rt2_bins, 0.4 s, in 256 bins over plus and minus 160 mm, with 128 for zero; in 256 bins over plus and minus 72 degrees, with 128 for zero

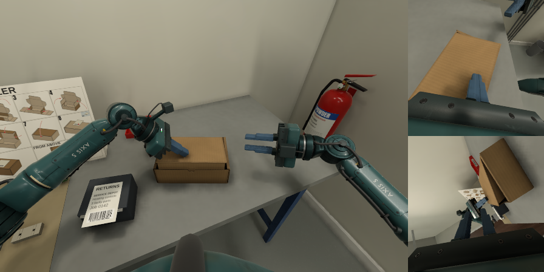R 464 -160 1017, 35 92 -15, -35 -2 -94, 22. L 490 31 964, 8 -67 -74, -99 -12 0, 0. Base. Head -4 41. Camera 113 -6 1354, 75 -5 -66, -7 -100 0

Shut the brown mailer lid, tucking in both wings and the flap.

0 127 124 132 128 128 128 203 124 128 108 128 128 128 255 128 128 128 128 128
